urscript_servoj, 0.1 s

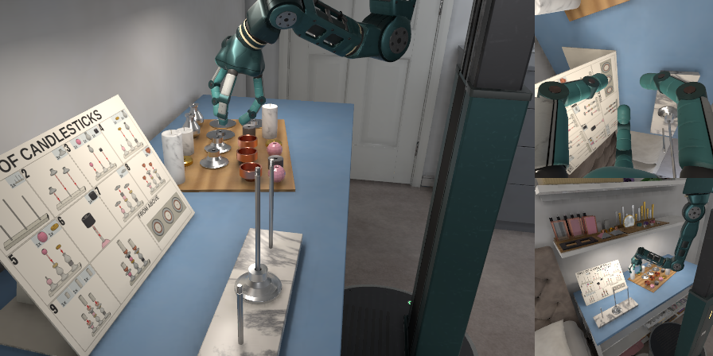R joints -45 1 112 -42 -87 -109, 400 204 989, 21 13 -97, -86 50 -12, 46, tips 0 -31 152, 27 16 152, -27 15 152. Torso joints 835. Base. Camera 112 1040 1285, 21 -87 -45, -97 -24 1
servoj([-0.7850, 0.0260, 1.9631, -0.7265, -1.5236, -1.9003])
rq_move(176)
set_thumb([0.000, -0.031, 0.152])
set_index([0.027, 0.016, 0.152])
set_middle([-0.027, 0.015, 0.152])
set_torso([0.835])
set_base([0.000, 0.000, 0.0000])

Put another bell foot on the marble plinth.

servoj([-0.6549, 0.0300, 1.8806, -0.7322, -1.4977, -1.8523])
rq_move(177)
set_index([0.027, 0.015, 0.152])
set_base([0.000, 0.000, 0.0001])
